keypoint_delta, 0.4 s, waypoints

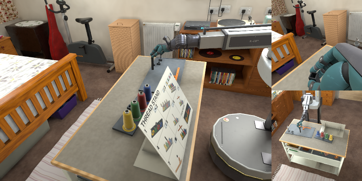R 77 537 1140, -74 67 -6, -8 -1 100, 11, tips 15 34 121, 24 61 122, 6 60 123, -8 29 64, -17 31 57. Base. Camera 703, -5 59 81, 100 8 0

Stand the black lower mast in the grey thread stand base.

R426502383528498441514498413t502516494i499494498m500491496r500500499l500500501 B500500500
